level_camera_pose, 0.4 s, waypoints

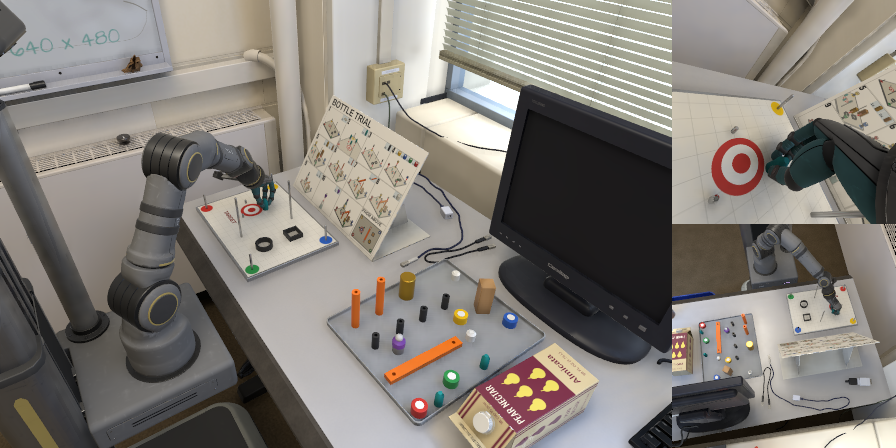R -209 769 1140, 0 100 0, 46 0 89, 7, tips 13 29 104, 20 47 105, 4 49 104. Base. Camera 1541, -1 60 80, 100 1 0
R448692535500600500546500589007t500500500i500500500m500500500 B500500500

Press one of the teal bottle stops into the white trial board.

R448696535500600500546500589000t504527487i497486494m500487494
